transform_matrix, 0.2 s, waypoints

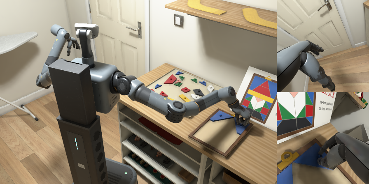R 322 -818 41, 0 -1 -100, -6 -100 1, 1, tips 16 33 124, 25 58 125, 6 44 70, -13 41 62. L 450 426 228, 0 0 -100, -100 0 0, 96, tips 17 13 122, 29 -106 123, 6 -107 125, -18 -107 121. Base. Camera -999 -796 1105, 74 36 -57, 42 -91 -3
right matrix: 0.998 -0.059 0.001 0.322 -0.059 -0.998 -0.012 -0.818 0.002 0.011 -1.000 0.041; gripper: 0.001; thumb: 0.016 0.033 0.124; index: 0.025 0.058 0.125; middle: 0.006 0.044 0.070; ring: -0.013 0.041 0.062
left matrix: 0.000 -1.000 0.000 0.450 -1.000 0.000 0.000 0.426 0.000 0.000 -1.000 0.228; gripper: 0.096; thumb: 0.017 0.013 0.122; index: 0.029 -0.106 0.123; middle: 0.006 -0.107 0.125; ring: -0.018 -0.107 0.121
base: 0.000 0.000 0.000

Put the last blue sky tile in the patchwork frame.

right matrix: 0.998 -0.059 0.001 0.322 -0.059 -0.998 -0.011 -0.818 0.002 0.011 -1.000 0.042; gripper: 0.002; thumb: 0.017 0.033 0.124; index: 0.025 0.059 0.125
left matrix: 0.000 -1.000 0.000 0.451 -1.000 0.000 0.001 0.426 -0.001 0.000 -1.000 0.228
